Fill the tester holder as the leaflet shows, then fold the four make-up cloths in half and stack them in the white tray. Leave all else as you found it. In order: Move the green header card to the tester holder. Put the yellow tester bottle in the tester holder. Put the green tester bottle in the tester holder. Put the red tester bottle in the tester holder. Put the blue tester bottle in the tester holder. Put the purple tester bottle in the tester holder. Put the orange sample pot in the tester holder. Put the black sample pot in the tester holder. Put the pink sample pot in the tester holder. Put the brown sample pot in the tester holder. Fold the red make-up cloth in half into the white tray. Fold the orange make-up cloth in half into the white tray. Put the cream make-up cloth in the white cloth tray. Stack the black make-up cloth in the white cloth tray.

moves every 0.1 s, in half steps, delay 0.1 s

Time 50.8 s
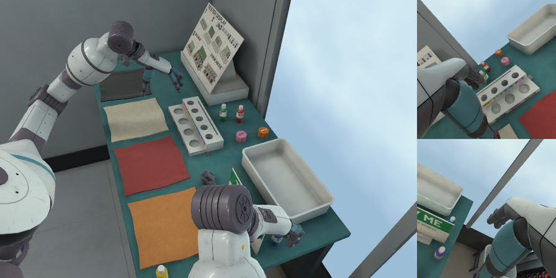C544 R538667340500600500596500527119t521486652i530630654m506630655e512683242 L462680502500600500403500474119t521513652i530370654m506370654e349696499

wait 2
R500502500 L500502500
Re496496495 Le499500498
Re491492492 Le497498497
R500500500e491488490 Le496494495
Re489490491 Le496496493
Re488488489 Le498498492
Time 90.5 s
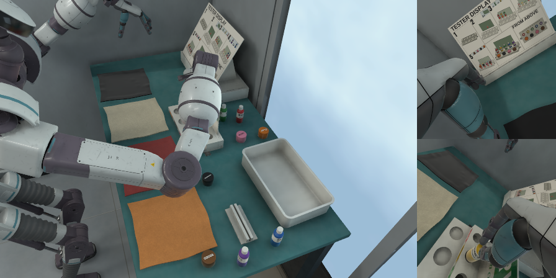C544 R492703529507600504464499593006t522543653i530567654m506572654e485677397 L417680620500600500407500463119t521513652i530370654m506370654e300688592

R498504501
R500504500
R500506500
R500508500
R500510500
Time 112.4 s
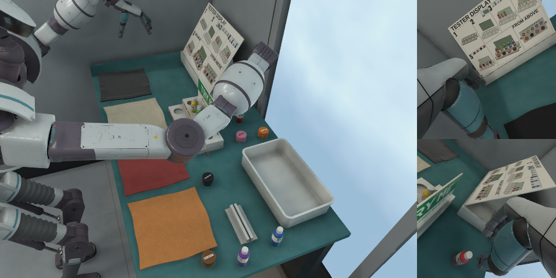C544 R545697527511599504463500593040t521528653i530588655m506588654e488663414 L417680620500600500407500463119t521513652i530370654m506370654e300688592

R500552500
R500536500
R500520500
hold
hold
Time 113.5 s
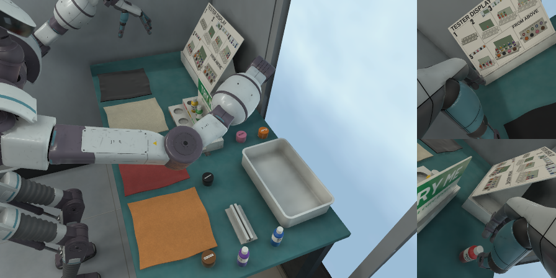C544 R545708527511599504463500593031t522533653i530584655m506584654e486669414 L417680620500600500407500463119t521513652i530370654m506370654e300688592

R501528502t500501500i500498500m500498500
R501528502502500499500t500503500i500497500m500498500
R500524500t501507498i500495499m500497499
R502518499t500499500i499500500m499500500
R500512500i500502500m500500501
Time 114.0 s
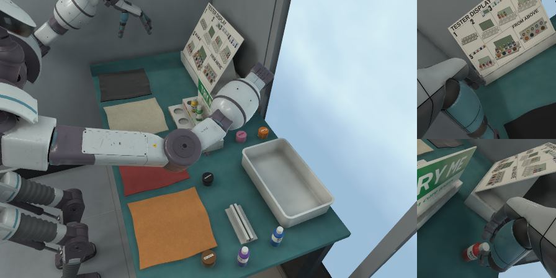C544 R546714528512599505463500593022t522539652i530579654m506582654e485672414 L417680620500600500407500463119t521513652i530370654m506370654e300688592

Ri500503501m500501501
hold
hold
Rt500502501i500497500m500496500
Rt500504501i500495500m500495500
Rt500505500i500495500m500495500
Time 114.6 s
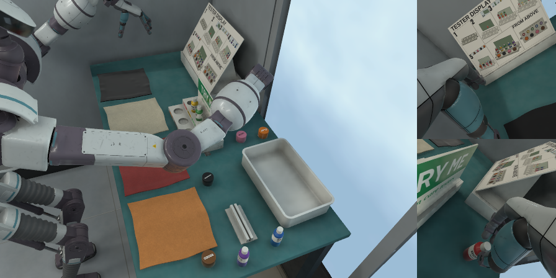C544 R546715528512599505463500593024t521535654i530580655m506580655e485672415 L417680620500600500407500463119t521513652i530370654m506370654e300688592

Rt500506500i500495500m500494500
Rt500506500i500495500m500495500
Ri500495500m500494500
Ri500494500m500494500
R500502500t500500499i500500499m500494500
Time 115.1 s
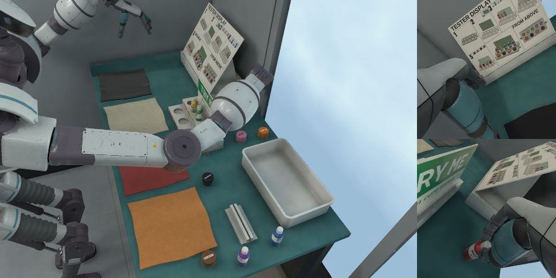C544 R546715528512599505463500593011t521541654i530574655m506571655e485672415 L417680620500600500407500463119t521513652i530370654m506370654e300688592

Rm500494499
Rt500506499i500496499m500499499
R500500500t501511498i500492499m500499499
Rt501512498m500499499
Rt501512497i499492498m501496498
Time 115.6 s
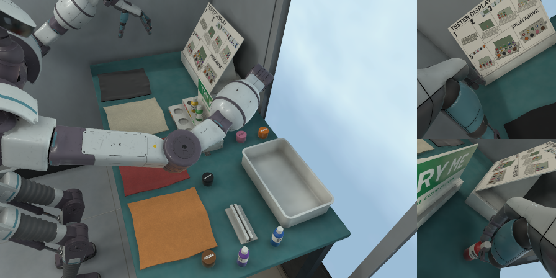C544 R546715528512599505463500593009t521542654i530573655m505569655e485672415 L417680620500600500407500463119t521513652i530370654m506370654e300688592

Ri499491497
hold
Rt501512496
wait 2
R500488500
R498474499e507482494
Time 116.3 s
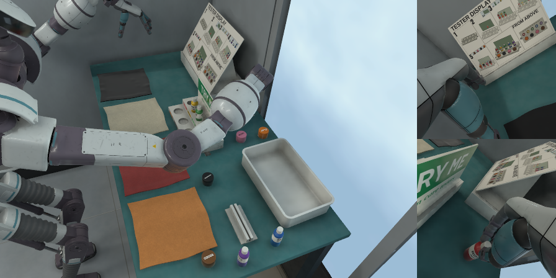C544 R545715528511599505463500593008t521542653i530573655m506569654e485672414 L417680620500600500407500463119t521513652i530370654m506370654e300688592

R498454499
R495440497
R493430498t502513497i500490497
R493424498501500502500t503514496i500489496
R494420500t503516495i499488496m500496498
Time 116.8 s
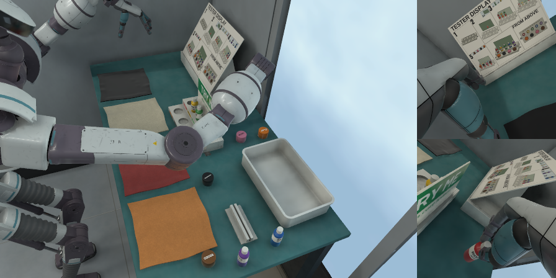C544 R544699527511599505463499593008t521542654i531572655m506569654e487665413 L417680620500600500407500463119t521513652i530370654m506370654e300688592

R496420499
R493422498e509460495
R493420498e509456495
R489422499501502502500
R485422500
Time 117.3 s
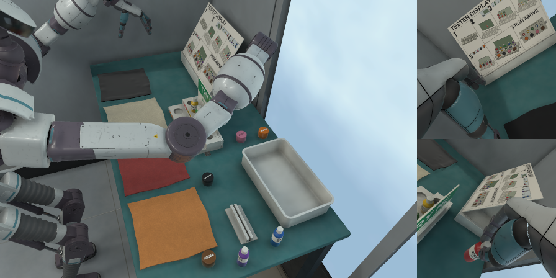C544 R542679527511599505464499593008t521542653i530573655m506568654e489655412 L417680620500600500407500463119t521513652i530370654m506370654e300688592

R476428503
R465432508
R450444515
R439456518
R431474521e502498491
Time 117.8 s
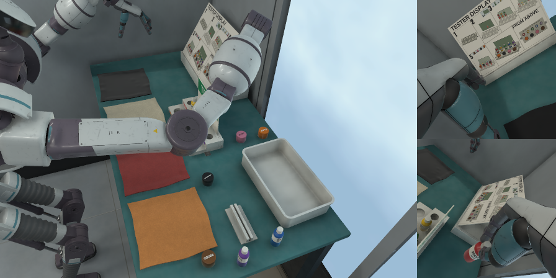C544 R532663529511599505464499593008t521542653i530573655m506568654e490651412 L417680620500600500407500463119t521513652i530370654m506370654e300688592

R430484523502500501500e502502491
R428492524
R426496524
R424500525
R424500527
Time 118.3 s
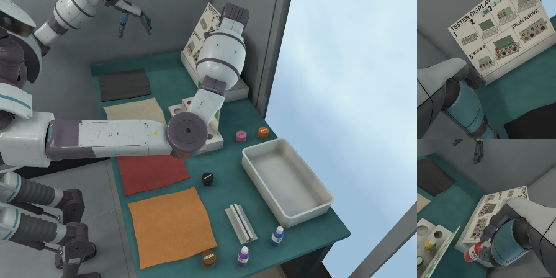C544 R513661535511599506464498593008t521542653i530573655m506568654e490653411 L417680620500600500407500463119t521513652i530370654m506370654e300688592

R424498527
R426500524
R426500524
R428506524e497504511
R436524523i500487495m500497499
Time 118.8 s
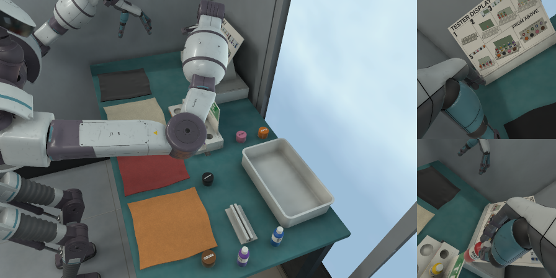C544 R492662542511599506464498593008t521542653i530573655m506568654e489655414 L417680620500600500407500463119t521513652i530370654m506370654e300688592

R451544517
R472564510
R493572504
R502578501
R504580501
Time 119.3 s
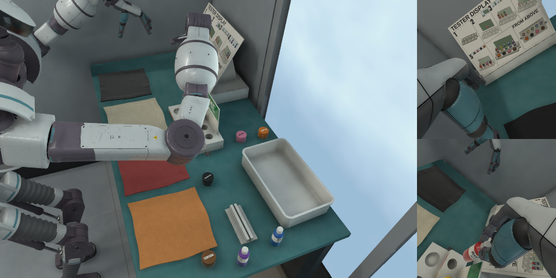C544 R487677544510599506464498593007t521542653i531572655m506569654e487664413 L417680620500600500407500463119t521513652i530370654m506370654e300688592

R502578501500498500500e492538488
R502578499e494536485
R504570499
R502566499
R502548499
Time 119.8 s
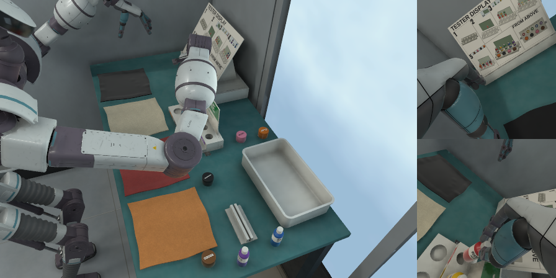C544 R488696544510599506464498593007t521543653i531572655m506569654e485674410 L417680620500600500407500463119t521513652i530370654m506370654e300688592

R499536498
R500518500
Rt504515496
hold
hold
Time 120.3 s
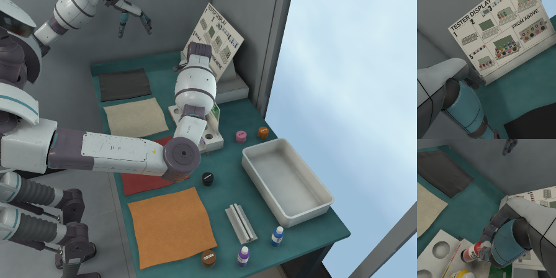C544 R488701544510599506464498593008t521542653i531572655m506568654e484677410 L417680620500600500407500463119t521513652i530370654m506370654e300688592

R499502498502500501500
R500506494507500502500
R500508494507500502500
R501508496
R500504500
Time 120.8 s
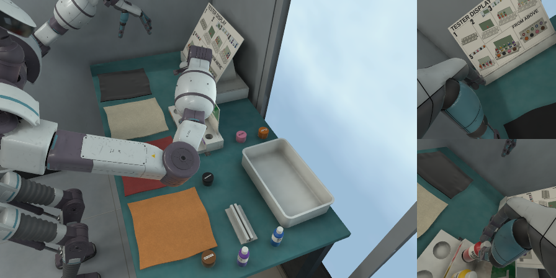C544 R488702543509599510464494593007t521542654i531572655m506568654e484679407 L417680619500600500407500463119t521513652i530370654m506370654e300688592

hold
R501504502
R500504500
R500506500
R500508500
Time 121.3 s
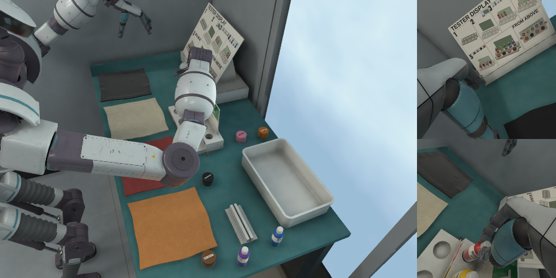C544 R488703543509599510464494593007t521542654i531572655m506568654e484680407 L417680620500600500407500463119t521513652i530370654m506370654e300688592

R498510501
R498510501
R500508500t504516495m500498499
R500510500
R500510500
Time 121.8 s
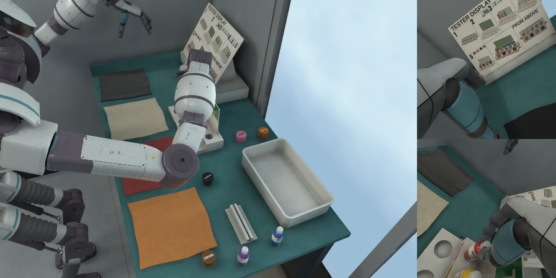C544 R488706544509599510464494593007t522542653i531572655m506568654e483681407 L417680620500600500407500463119t521513652i530370654m506370654e300688592

R499510498
R500508500
R500508500
R500508500
R500510500
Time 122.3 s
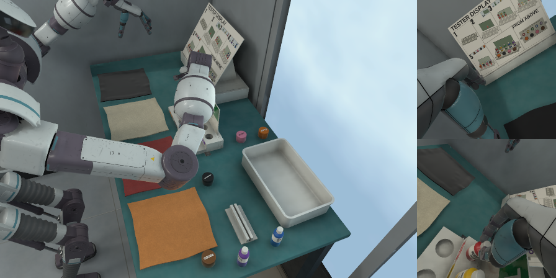C544 R488708543509599510464494593007t522543653i531572655m505568654e483682407 L417680620500600500407500463119t521513652i530370654m506370654e300688592

R500512500
R500500500
hold
hold
hold
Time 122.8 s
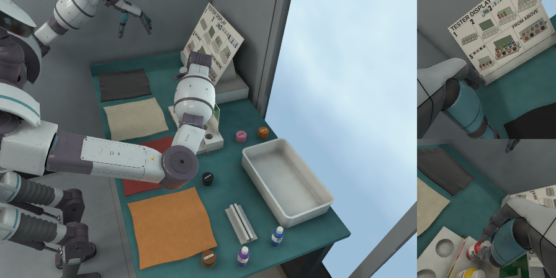C544 R488708543509599510464494593007t522543653i531573655m505568654e483682407 L417680620500600500407500463119t521513652i530370654m506370654e300688592

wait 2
R502500499t503509498i499491497m500499500
Rt500502500i500499500m500499500
Rt500499500i500501500m500501500
hold
Rt500499500i500501500m500501500
Rm500502500
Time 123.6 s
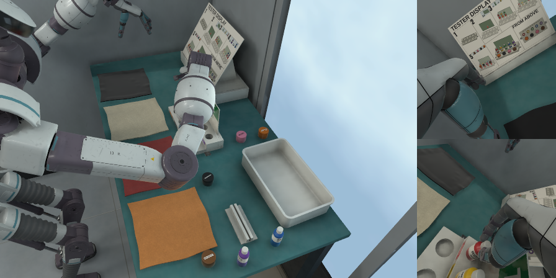C544 R488708543509599510464494593011t521541654i531575655m505570655e483682407 L417680620500600500407500463119t521513652i530370654m506370654e300688592

Rt500496500i500504500m500505500
Rt500493499i499508499m500512499
Ri499509499m500512500
Rt500496500i499504500m500507500
hold
hold
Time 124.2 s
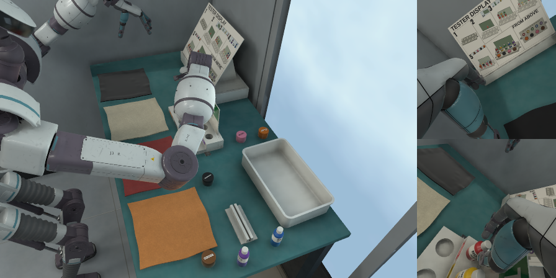C544 R488708543509599510464494593028t521534653i530583655m505582654e483682407 L417680620500600500407500463119t521513652i530370654m506370654e300688592

hold
hold
R498484499t500499500i500501500m500502500
R493466498t500495500i500505500m500505500
R490442495t500494500i500506500m500506500
R488432489
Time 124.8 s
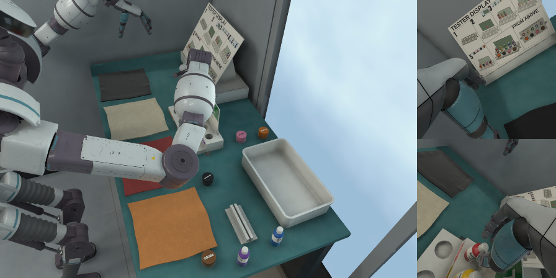C544 R487702543509599510464494593036t521530653i530586655m505586654e484680407 L417680620500600500407500463119t521513652i530370654m506370654e300688592

R497428468
R508438443
R523460422498504501500e513480431
R530484410e508490421
R537498406496504501500e503496413
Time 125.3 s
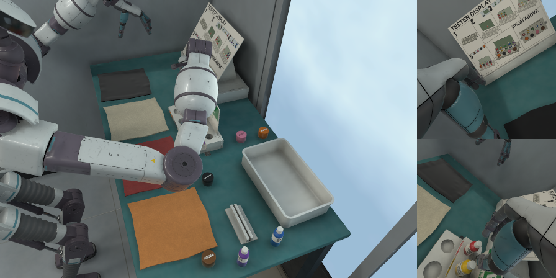C544 R491689525510599509465495594040t521528653i530588655m505588654e487674394 L417680620500600500407500463119t521513652i530370654m506370654e300688592

R537500406496504501500
R535502406
R534500404498502499500
R536498404498504499500
R537498406496504501500
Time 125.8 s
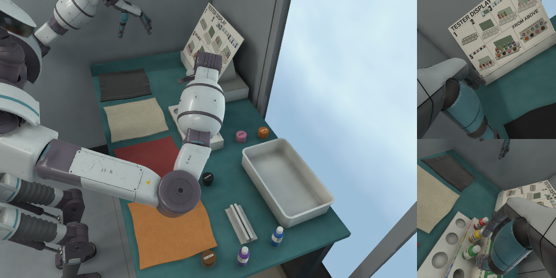C544 R499689504511599507468497595040t521528653i530588655m505588654e485675373 L417680620500600500407500463119t521513652i530370654m506370654e300688592

R535500406496504501500e487488420
R535500406
R537500406496502499500
R539500407496502501500
R540500409496504501500
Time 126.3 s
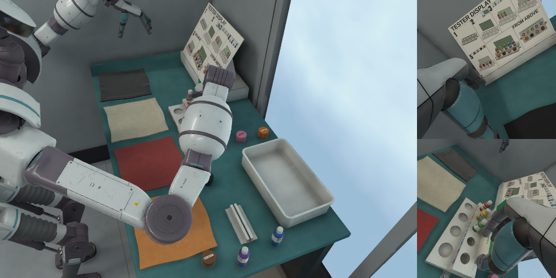C544 R508689479511599505470499595040t521528653i530588655m505588654e481672353 L417680620500600500407500463119t521513652i530370654m506370654e300688592

R542502408
R542500408498508499500e475482430
R544502408498512501500e473480431
R544500410498514501500
R547502411500516500500
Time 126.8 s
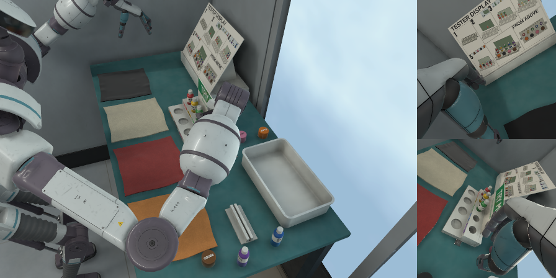C544 R519689456511599503478500598040t521528653i530588655m505588654e474669335 L417680620500600500407500463119t521513652i530370654m506370654e300688592

R547502413500516500500
R549504412498516501500
R549504410498516501500e473480450
R549502410499514498500e471478450
R549500410499514498500e472482456
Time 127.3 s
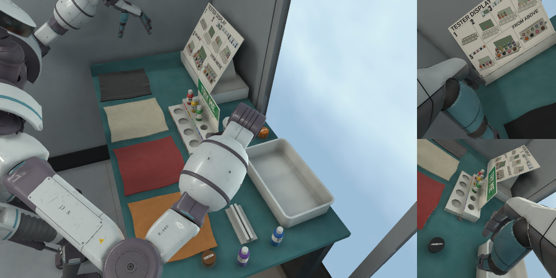C544 R532690433512599501492500600040t521528653i530588655m505588654e466665321 L417680620500600500407500463119t521513652i530370654m506370654e300688592

R547502413500514500500e474484462
R549504412498516501500
R549502412498514501500
R549502412500514500500
R549502412499514498500
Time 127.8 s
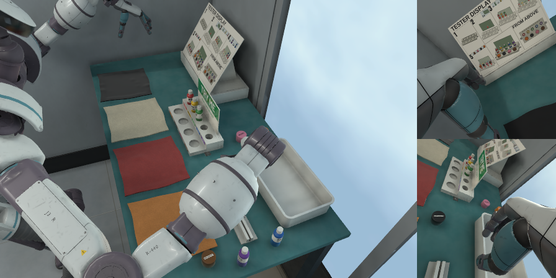C544 R545690411511599500504499600040t521528653i530588655m505588654e460662312 L417680620500600500407500463119t521513652i530370654m506370654e300688592

R549504412498514499500
R547502413498516499500e485484479
R549502412500516500500e485482479
R547504413500516500500
R546514415499516498500
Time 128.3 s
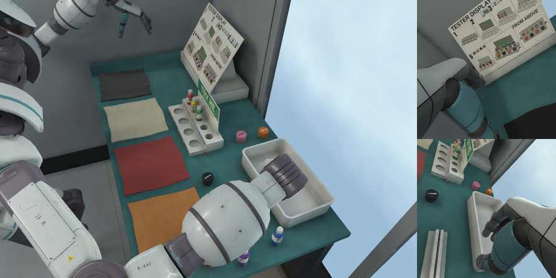C544 R557691388511599499518499598040t521528653i530588655m505588654e456659307 L417680620500600500407500463119t521513652i530370654m506370654e300688592

R542528423498514499500
R528548448
R515564473
R504564493
R501546498
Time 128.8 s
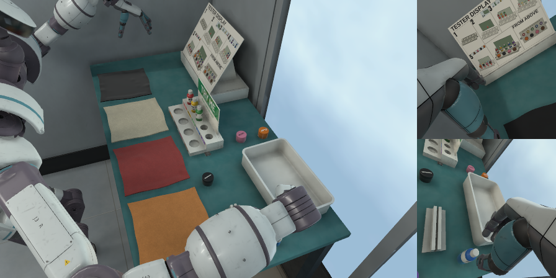C544 R564703376511599497524500597040t521528653i530588655m505588654e454661306 L417680620500600500407500463119t521513652i530370654m506370654e300688592

R500524500
hold
hold
hold
R501504502t501506500i500495500m501497500
R502510501i500494500m501495500
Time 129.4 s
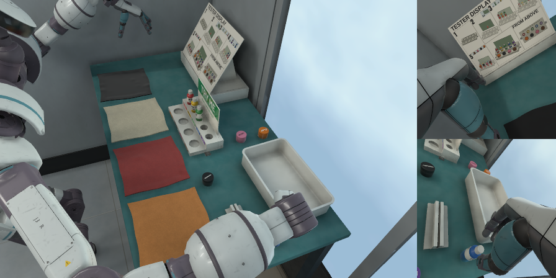C544 R564706376512599497524500597038t521529653i530587655m505588654e454662306 L417680620500600500407500463119t521513652i530370654m506370654e300688592

R505516503m500495500
R506520505t500503499i500497499m500499500
R506524505t500501500i500499500m500498500e501504504
R505526503m500499500e501502502
R502522499
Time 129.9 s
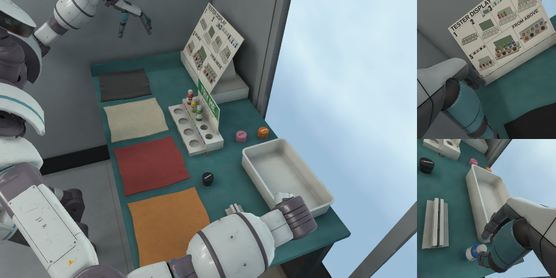C544 R565712377511599497524500597028t522534653i530582655m506583654e455664307 L417680620500600500407500463119t521513652i530370654m506370654e300688592

R500522500
R500516500
R500514500
hold
hold
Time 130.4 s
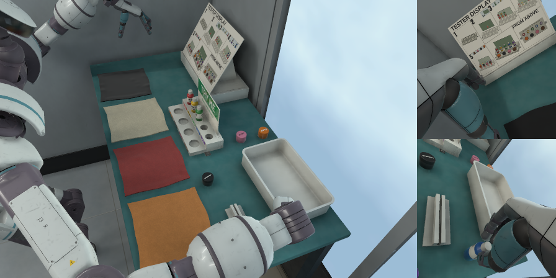C544 R565716377512599497524500597028t522534653i530582655m506583654e454665307 L417680620500600500407500463119t521513652i530370654m506370654e300688592

hold
Rt500502500i500497500m500499500
Rt500505500i500493500m500495500
Rt500505500
Rt500505500i500493499m500495500
Rt500505500i500493499m500495500
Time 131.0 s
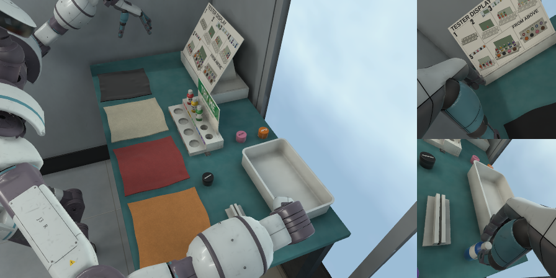C544 R565715377512599497524500597016t522540654i530574655m506577654e454665307 L417680620500600500407500463119t521513652i530370654m506370654e300688592

Rt499505500i500494500m500495500
Rt499500500i499500500m500495500
Ri500501499m500495500
Ri500501499m500495500
Rt501504499i500498500m500500499
